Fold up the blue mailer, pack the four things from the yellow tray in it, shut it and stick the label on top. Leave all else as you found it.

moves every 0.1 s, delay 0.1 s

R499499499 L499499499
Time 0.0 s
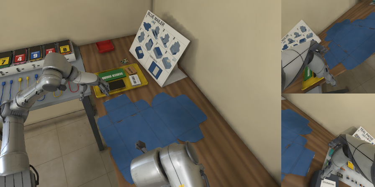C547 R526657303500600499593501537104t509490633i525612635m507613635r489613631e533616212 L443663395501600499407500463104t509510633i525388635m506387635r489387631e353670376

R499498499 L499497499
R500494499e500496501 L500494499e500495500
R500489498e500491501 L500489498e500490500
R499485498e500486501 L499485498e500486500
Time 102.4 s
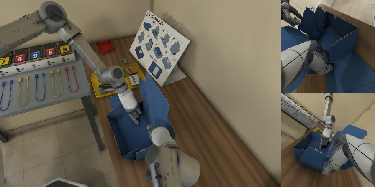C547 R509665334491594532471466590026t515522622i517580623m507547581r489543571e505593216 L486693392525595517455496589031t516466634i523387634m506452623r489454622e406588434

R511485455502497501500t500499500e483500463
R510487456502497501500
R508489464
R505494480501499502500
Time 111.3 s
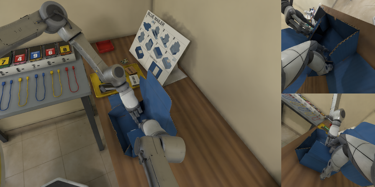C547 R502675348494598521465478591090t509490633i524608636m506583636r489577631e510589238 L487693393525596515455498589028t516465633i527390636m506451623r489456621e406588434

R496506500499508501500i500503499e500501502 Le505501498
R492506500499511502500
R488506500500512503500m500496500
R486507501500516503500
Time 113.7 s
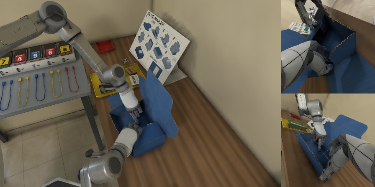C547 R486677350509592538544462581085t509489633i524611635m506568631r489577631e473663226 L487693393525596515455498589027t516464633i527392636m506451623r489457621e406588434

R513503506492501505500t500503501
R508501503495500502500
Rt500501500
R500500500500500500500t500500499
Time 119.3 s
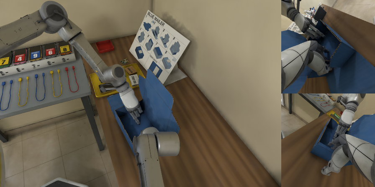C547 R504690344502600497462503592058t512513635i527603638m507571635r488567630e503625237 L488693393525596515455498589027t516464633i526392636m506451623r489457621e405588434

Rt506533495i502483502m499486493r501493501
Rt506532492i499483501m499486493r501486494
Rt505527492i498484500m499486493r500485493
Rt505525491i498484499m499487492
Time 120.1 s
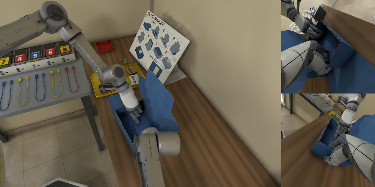C547 R504690344502600497461503592004t517543633i525563637m507564632r488565629e503625237 L488693393525596515455498589027t516464633i526392636m506451623r489457621e405588434

Ri498486495
hold
hold
R499498499500501499500
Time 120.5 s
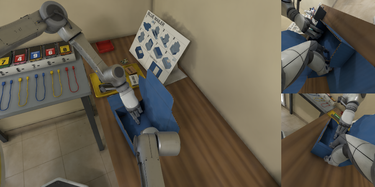C547 R504690344502600497461503592004t517543633i525562637m505564631r488565629e503625237 L488693393525596515455498589027t516464633i526392636m506451623r489457621e405588434

hold
hold
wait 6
Rt498490500i500499500m500499500r500499500
Rt498487499i500499500r500499500
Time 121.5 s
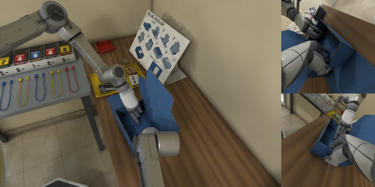C547 R503690343502600497461504592004t517543633i525562637m505564632r487565629e503625237 L488693393525596515455498589027t516464633i526392636m506451623r489457621e405588434

Ri500499500r500499500
Rt498489499m500499499r500499500
Rt500500501m500499499
Rt501504501i500499499r500499499
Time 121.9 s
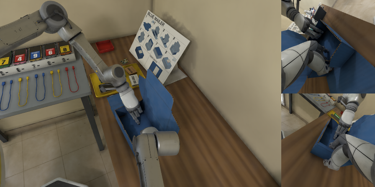C547 R503690344502600497462504592019t515529632i525563637m505565632r487566630e503625237 L488693393525596515455498589027t516464633i526392636m506451623r489457621e405588434

Rt501506501
hold
hold
R503500501501499493500t500501500
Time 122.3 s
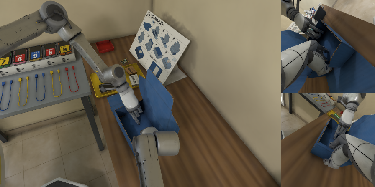C547 R503690344502600497462504592013t516534633i525563637m505565632r487566630e503625237 L488693393525596515455498589027t516464633i526392636m506451623r489457621e405588434

R506500503503498485500
R506499504503498482500
R506499503503498481500
R507500503504498481500
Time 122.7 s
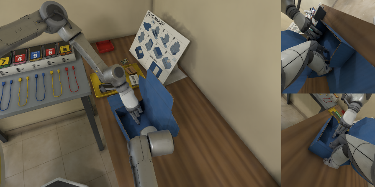C547 R507689345522598500461508592013t516535633i525563637m505565632r487566629e502627236 L488693393525596515455498589027t516464633i526392636m506451623r489457621e406588434

R507500503504498481500
R506501503504497481500i499498500
R506501502503497481500
R504502502503497481500
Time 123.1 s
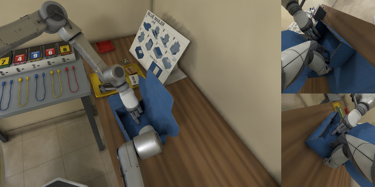C547 R511689347547588507460514591013t516535633i525565637m505564632r487565629e499633235 L488693393525596515455498589027t516464633i526392636m506451623r489457621e406588434

R504502502503497481500m500499500
R504503501504497481500
R504504501504497481500
R503504501503496481500
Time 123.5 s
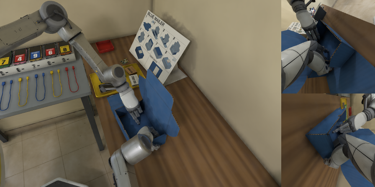C547 R513689349568572513461520590013t516535633i525565638m505564632r487565629e494641234 L488693393525596515455498589027t516464633i526392636m506451623r489457621e406588434

R503504501502496482500
R502506500502498489500
R501509499
R501508498500500499500
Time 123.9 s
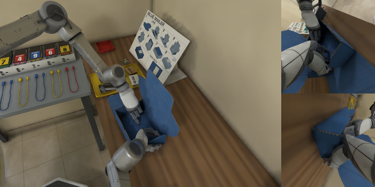C547 R515690349580557519462524589013t516535633i525565638m505564632r487565629e490647233 L488693393525596515455498589027t516464633i526392636m506451623r489457621e406588434

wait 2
Rt500501500
hold
Rt500502500
Rt501504501i500499499m501489496r501490498
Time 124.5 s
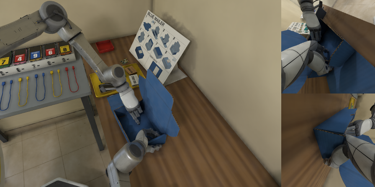C547 R515691349580557519461524589013t516535633i525566638m505564632r487565629e491647232 L488693393525596515455498589027t516464633i526392636m506451623r489457621e406588434

Rt503517497i499491497m500487492r501486493
Ri499490497m500487492r501487493
Ri499490497m499487492r501487492
Ri499490497m500487492r500487492
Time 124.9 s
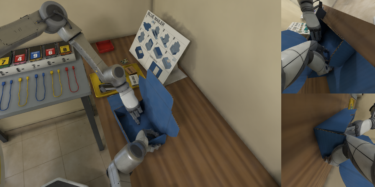C547 R515691349579558521459524588005t517541634i525565637m506561631r489557626e491646232 L488693393525596515455498589027t516464633i526392636m506451623r489457621e406588434

hold
hold
Ri499492497
hold
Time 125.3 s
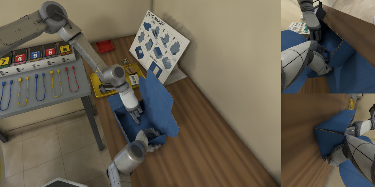C547 R515691350579558521458524588005t517541634i525564636m506560630r484555625e491646232 L488693393525596515455498589027t516464633i526391636m506451623r489457621e406588434

hold
R502506498
R502509498499504497500
R502511498498504497500
R502512498495504496500
R502513499490504493500e503501519
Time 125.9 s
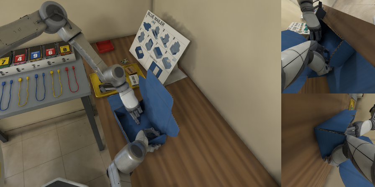C547 R515691350579558521458525587005t517540634i525563636m506560630r484554625e492645233 L487693393525596516455497589027t516464633i526391636m506451623r489457621e406588434

R501513500484505491500
R501514501481506489500
R501514502481508489500
R502514501490510494500
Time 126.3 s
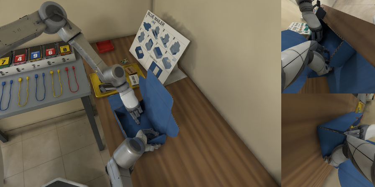C547 R515691349582554517456542579007t517542633i524568637m506562630r485551623e496639239 L488693393525596515455498589027t516464633i527392636m506451624r489457621e406588434

R503513500501512499500r503493495
R504513499507512502500r503493495
R504512498510511503500
R505512497513510503500
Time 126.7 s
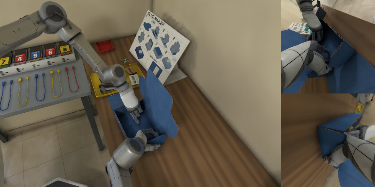C547 R514691350580557520456532584006t517540634i525564636m506559629r485551622e494643234 L488693393525596515455498589027t516464633i527392636m506451624r489457621e406588434

R506512496515508503500
R506512495516506504500i499494498
R507512494517505504500i499495498m499490494
R507512493515503503500i500495498m499491493
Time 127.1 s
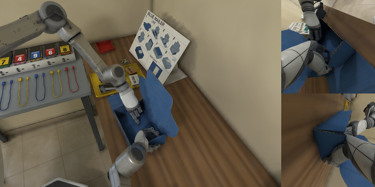C547 R513692351575560527458513590005t516536635i524558635m506556627r484553623e489648229 L487693393525595515455498589027t516464633i526391636m506451624r489457621e406588434

R508512493513502501500i500495498m500491493
R508512493510501499500i500495498m501490493
R508512494507501498500
Li504503501
